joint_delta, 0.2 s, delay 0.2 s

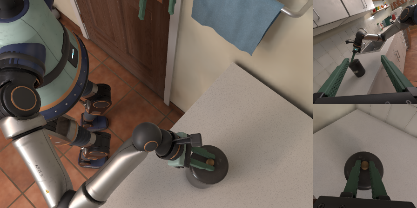R joints 41 58 -20 115 -138 86 40, 542 -378 1077, 73 -15 -67, -20 -98 0, 21. L joints 50 24 -19 100 -63 77 -63, 416 25 1214, -16 -99 -7, -91 17 -39, 80. Torso joints 367. Camera 386 -524 1839, 2 39 -92, 100 -5 1

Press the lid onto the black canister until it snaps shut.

R466504500501486471507497 L502498498496499500499500
